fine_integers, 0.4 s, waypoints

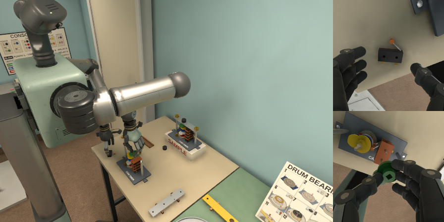R 325 -62 181, 3 -5 -100, 50 -86 6, 18, tips 0 -18 145, 23 14 146, 0 18 148, -23 12 146. L 275 188 53, 1 1 -100, -52 -85 -1, 73, tips 0 46 145, 23 -45 147, 0 -44 147, -23 -44 146. Base. Camera -56 -811 939, 53 66 -53, 78 -62 0
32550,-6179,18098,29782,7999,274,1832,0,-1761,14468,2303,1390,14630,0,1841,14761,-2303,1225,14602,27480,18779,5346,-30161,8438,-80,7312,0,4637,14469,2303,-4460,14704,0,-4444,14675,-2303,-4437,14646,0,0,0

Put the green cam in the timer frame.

32848,-2586,18098,28356,12363,374,255,0,-1525,14395,2303,1321,14536,0,1306,14594,-2303,1156,14535,27356,18623,4946,-30151,8538,-106,7386,0,4682,14469,2303,-4483,14707,0,-4480,14676,-2303,-4473,14647,-50,-6,-3
